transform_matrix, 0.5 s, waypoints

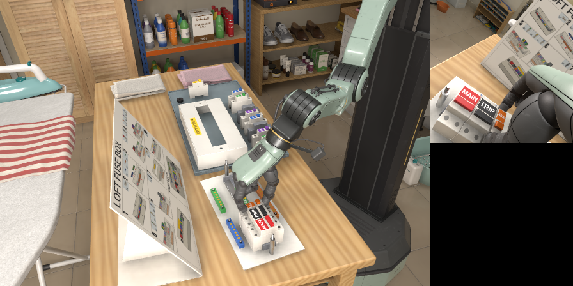R 757 153 79, 0 1 -100, 96 -29 0, 22, tips 21 28 148, 21 85 149, 8 54 76, -13 51 67. Base. Camera 1196 627 735, -46 -66 -59, -80 60 -5
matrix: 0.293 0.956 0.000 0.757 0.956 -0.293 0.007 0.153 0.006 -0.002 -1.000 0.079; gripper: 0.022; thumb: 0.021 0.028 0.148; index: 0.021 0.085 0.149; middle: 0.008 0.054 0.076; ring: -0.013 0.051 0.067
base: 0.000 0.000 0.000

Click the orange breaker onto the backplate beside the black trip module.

matrix: 0.293 0.956 -0.011 0.756 0.956 -0.293 0.005 0.152 0.001 -0.012 -1.000 0.080; gripper: 0.007; thumb: 0.025 0.062 0.137; index: 0.026 0.051 0.138
